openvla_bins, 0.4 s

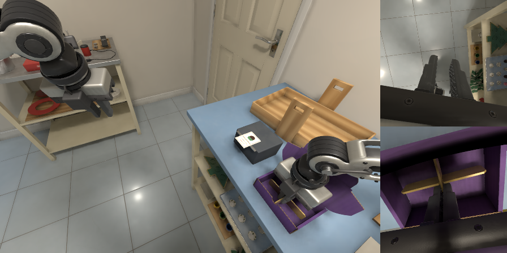R 269 204 472, 0 71 71, 41 65 -64, 2. L -219 -37 413, -3 45 89, 100 -6 6, 20. Base. Camera 512, 0 -70 -71

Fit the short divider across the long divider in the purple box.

128 127 129 128 129 129 8 128 128 128 128 128 128 46 128 128 128
